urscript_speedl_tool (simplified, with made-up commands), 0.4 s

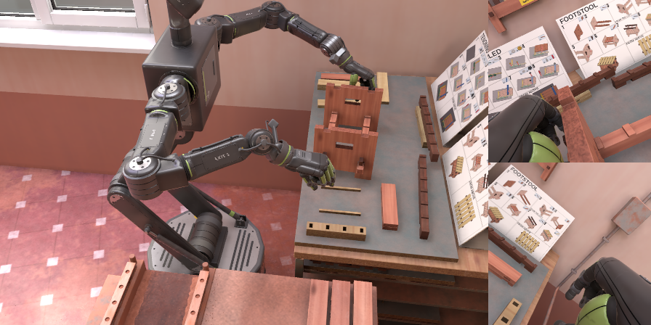R 170 931 986, 34 94 -4, 93 -34 -11, 17, tips 15 25 125, 15 69 126, 7 44 75, -10 40 66, -22 39 59. L 392 1036 1550, 10 95 -31, -96 17 21, 18, tips 15 -24 125, 15 -70 125, 7 -44 74, -10 -40 66, -21 -39 60. Base. Camera 1972, -3 65 76, 100 4 0

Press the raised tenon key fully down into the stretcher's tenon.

right: speedl(in_tool([0.000, -0.002, -0.002, 0.00, 0.00, 0.00]), a=5)
right: rq_move(210)
right: set_thumb([0.000, 0.000, 0.000])
right: set_index([0.000, 0.000, 0.000])
right: set_middle([0.000, 0.000, 0.000])
right: set_ring([0.000, 0.000, 0.000])
right: set_little([0.000, 0.000, 0.000])
left: speedl(in_tool([-0.002, 0.008, 0.020, 0.00, 0.00, 0.00]), a=5)
left: rq_move(209)
left: set_thumb([0.000, 0.000, 0.000])
left: set_index([0.000, 0.000, 0.000])
left: set_middle([0.000, 0.000, 0.000])
left: set_ring([0.000, 0.000, 0.000])
left: set_little([0.000, 0.000, 0.000])
set_base([0.000, 0.000, 0.002])
